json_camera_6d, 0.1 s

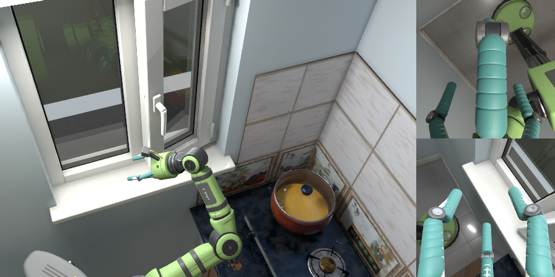R -231 106 1478, -84 18 51, -16 -98 8, 70. L -718 264 1329, -7 62 78, 92 -26 29, 102. Camera 2694, 7 -62 -78
{"right": {"position": [-0.231, 0.106, 1.478], "rotation": [-0.520, 0.011, -0.854, -0.156, -0.984, 0.082], "gripper": 0.070}, "left": {"position": [-0.718, 0.264, 1.329], "rotation": [-0.381, -0.742, 0.552, 0.922, -0.259, 0.289], "gripper": 0.102}}

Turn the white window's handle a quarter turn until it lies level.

{"right": {"position": [-0.196, 0.081, 1.479], "rotation": [-0.498, -0.252, -0.830, 0.151, -0.968, 0.202], "gripper": 0.070}, "left": {"position": [-0.718, 0.264, 1.329], "rotation": [-0.381, -0.742, 0.551, 0.922, -0.259, 0.289], "gripper": 0.102}}
